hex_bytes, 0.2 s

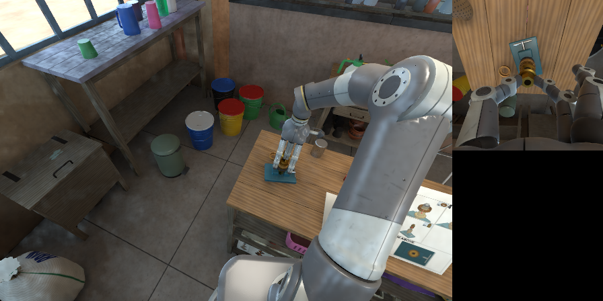R 268 704 584, -1 100 -1, -40 -1 -92, 19, tips 0 -22 175, 30 95 176, 0 20 178, -30 95 176. Base. Head 4 50. Camera 1725, 0 77 64, 100 0 0

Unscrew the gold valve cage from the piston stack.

8027FF805803803839D8D8007A7815800800800800876822800800800800800800800800
